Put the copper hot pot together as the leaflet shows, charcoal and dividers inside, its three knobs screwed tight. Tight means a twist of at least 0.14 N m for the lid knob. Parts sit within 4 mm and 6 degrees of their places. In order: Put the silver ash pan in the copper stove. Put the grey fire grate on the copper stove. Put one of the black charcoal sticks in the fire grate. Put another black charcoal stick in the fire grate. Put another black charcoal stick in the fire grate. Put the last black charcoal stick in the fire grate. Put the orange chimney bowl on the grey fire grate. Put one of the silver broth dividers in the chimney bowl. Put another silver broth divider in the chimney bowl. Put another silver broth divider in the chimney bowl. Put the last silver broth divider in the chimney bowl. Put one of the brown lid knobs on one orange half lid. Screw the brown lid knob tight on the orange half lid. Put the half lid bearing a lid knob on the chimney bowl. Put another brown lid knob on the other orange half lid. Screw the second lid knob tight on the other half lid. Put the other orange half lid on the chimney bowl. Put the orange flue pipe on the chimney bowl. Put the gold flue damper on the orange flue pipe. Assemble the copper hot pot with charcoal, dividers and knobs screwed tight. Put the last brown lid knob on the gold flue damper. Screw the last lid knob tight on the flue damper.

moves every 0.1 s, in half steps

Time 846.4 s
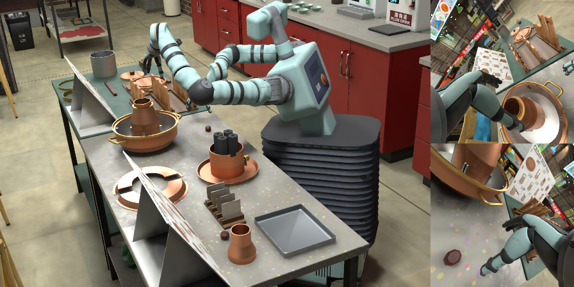C526 R468714773500600500405500532081t513489603i518589604m504590605e510672838 L429658738500600501565500424081t513511603i518411604m503410606e478655669

B488513500
hold
hold
hold
hold
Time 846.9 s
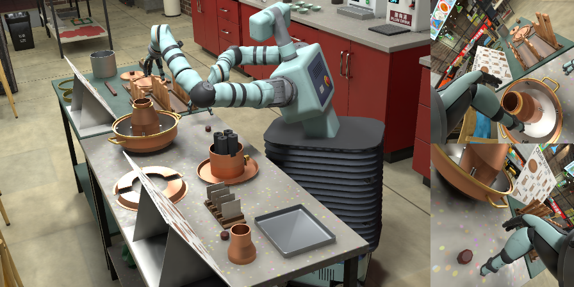C526 R468715770500600499405501532081t513489603i518589604m504590605e512673834 L430659735501600500565499424081t513511603i518411604m503410606e479655666

hold
hold
hold
hold
hold
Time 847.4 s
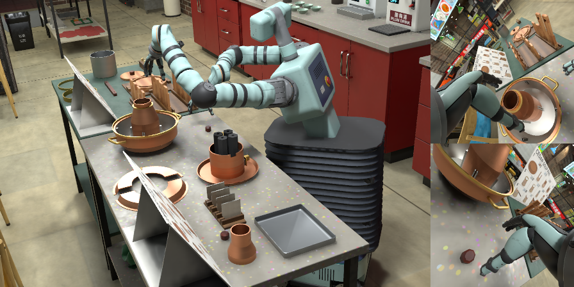C526 R469714769500600500405500532081t513489603i518589604m504590605e511672834 L430658734501600500565500424081t513511603i518411604m503410606e480655666

hold
hold
hold
hold
B506494500
